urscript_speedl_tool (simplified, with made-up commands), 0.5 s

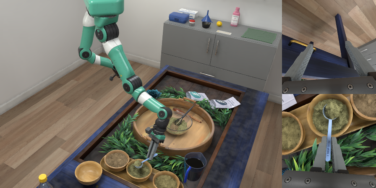R 87 1089 1046, -27 89 -36, -59 14 80, 11. L -43 1186 1861, 46 88 14, -29 0 96, 80. Base. Camera 1941, 2 56 83, 100 -4 0

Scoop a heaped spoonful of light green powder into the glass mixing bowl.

right: speedl(in_tool([0.011, 0.034, -0.019, -0.24, -0.02, -0.58]), a=5)
right: rq_move(254)
left: speedl(in_tool([0.000, 0.000, 0.000, 0.00, 0.00, 0.00]), a=5)
left: rq_move(0)
set_base([0.000, 0.000, 0.000])
